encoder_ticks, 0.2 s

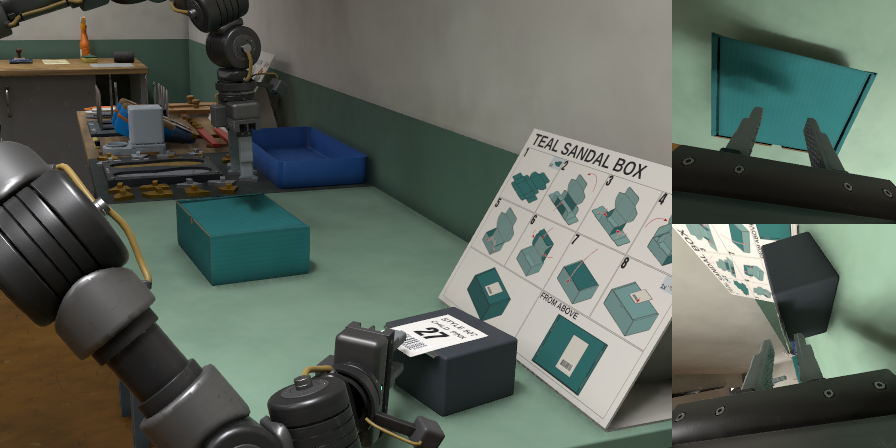R joints 49 67 -108 54 66 44 20, 550 -543 78, 73 68 -7, -8 -3 -100, 26. L joints 110 7 -112 84 -71 19 -14, 573 77 165, 5 0 -100, -2 -100 0, 51. Torso joints 696. Base. Camera 151 -1279 463, 39 88 -27, 91 -40 1
2609,2812,816,2662,2799,2550,2273,26,3301,2124,769,3007,1236,2264,1890,51,696,0,0,2048

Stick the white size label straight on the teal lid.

2625,2792,811,2666,2781,2536,2261,26,3305,2098,751,2917,1227,2313,1831,18,696,0,0,2048
